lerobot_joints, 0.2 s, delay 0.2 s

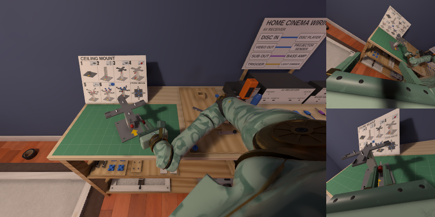R joints 62 49 -104 129 4 -117 -31, 477 -218 103, 97 -16 -16, -17 -98 -7, 14. L joints -31 45 82 140 -91 96 -30, 292 367 317, 67 -56 -49, -46 -83 32, 110. Torso joints 312. Base. Head -40 43. Camera 140 -53 532, 57 -47 -68, -64 -77 0
{"right_j1.pos": 61.7, "right_j2.pos": 48.9, "right_j3.pos": -104.0, "right_j4.pos": 128.5, "right_j5.pos": 4.3, "right_j6.pos": -117.2, "right_j7.pos": -30.9, "right_grip.pos": 13, "left_j1.pos": -31.0, "left_j2.pos": 45.5, "left_j3.pos": 82.2, "left_j4.pos": 140.2, "left_j5.pos": -90.7, "left_j6.pos": 95.8, "left_j7.pos": -29.6, "left_grip.pos": 100, "t1.pos": 311.8, "forward.pos": 0.0, "left.pos": 0.0, "turn_left.pos": 0.0, "pan.pos": -39.5, "tilt.pos": 42.5}

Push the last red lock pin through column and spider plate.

{"right_j1.pos": 60.7, "right_j2.pos": 40.2, "right_j3.pos": -103.4, "right_j4.pos": 121.1, "right_j5.pos": 0.8, "right_j6.pos": -121.3, "right_j7.pos": -33.6, "right_grip.pos": 0, "left_j1.pos": -30.9, "left_j2.pos": 45.4, "left_j3.pos": 82.2, "left_j4.pos": 140.2, "left_j5.pos": -90.7, "left_j6.pos": 95.8, "left_j7.pos": -29.6, "left_grip.pos": 100, "t1.pos": 311.8, "forward.pos": 0.0, "left.pos": 0.0, "turn_left.pos": 0.0, "pan.pos": -39.5, "tilt.pos": 42.6}
